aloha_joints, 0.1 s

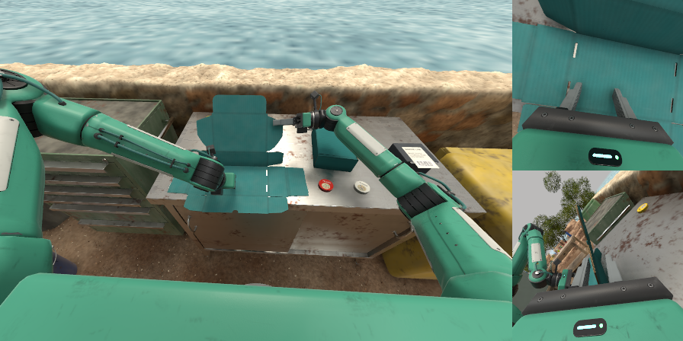R joints 59 30 -53 75 131 -57 -35, 707 -46 1061, 4 99 -15, 80 -12 -59, 30. L joints 105 35 -126 129 49 -67 109, 507 145 918, 49 1 -87, 2 -100 0, 60. Torso joints 649. Base. Head 3 49. Camera 132 3 1437, 66 3 -75, 5 -100 0
[1.827, 0.609, -2.206, 2.260, 0.862, -1.168, 1.898, 0.55, 1.027, 0.524, -0.922, 1.309, 2.287, -1.002, -0.616, 0.27, 0.649, 0.000, 0.000, 0.000, 0.051, 0.851]

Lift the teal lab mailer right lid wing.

[1.820, 0.608, -2.210, 2.240, 0.886, -1.146, 1.877, 0.54, 1.029, 0.527, -0.920, 1.306, 2.286, -1.008, -0.618, 0.27, 0.648, 0.000, 0.000, 0.000, 0.051, 0.851]
